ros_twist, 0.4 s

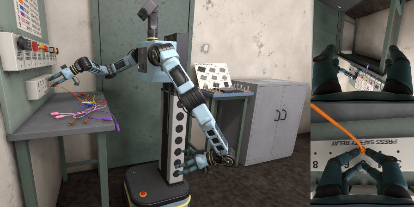R 632 -133 959, 86 -6 -50, 7 100 1, 8, tips 19 -12 130, 19 12 131, -19 5 128, -19 -5 129. L 2 365 605, 64 -67 -39, 68 72 -12, 112, tips 19 66 131, 19 -66 131, -19 -66 131, -19 66 131. Base. Camera 420 1070 1101, -34 -91 -24, -94 34 2

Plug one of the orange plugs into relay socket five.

right_twist: {linear: {x: 0.011, y: 0.002, z: 0.001}, angular: {x: 0.00, y: 0.00, z: 0.00}}
right_gripper: {position: 0.000}
right_thumb: {thumb_x: 0.000, thumb_y: 0.006, thumb_z: -0.006}
right_index: {index_x: 0.000, index_y: -0.011, index_z: -0.013}
right_middle: {middle_x: 0.000, middle_y: -0.011, middle_z: -0.011}
right_ring: {ring_x: 0.000, ring_y: 0.011, ring_z: -0.011}
left_twist: {linear: {x: -0.001, y: 0.000, z: 0.000}, angular: {x: 0.00, y: 0.00, z: 0.00}}
left_gripper: {position: 0.112}
left_thumb: {thumb_x: 0.000, thumb_y: 0.000, thumb_z: 0.000}
left_index: {index_x: 0.000, index_y: 0.000, index_z: 0.000}
left_middle: {middle_x: 0.000, middle_y: 0.000, middle_z: 0.000}
left_ring: {ring_x: 0.000, ring_y: 0.000, ring_z: 0.000}
cmd_vel: {linear: {x: 0.000, y: 0.000}, angular: {z: 0.000}}
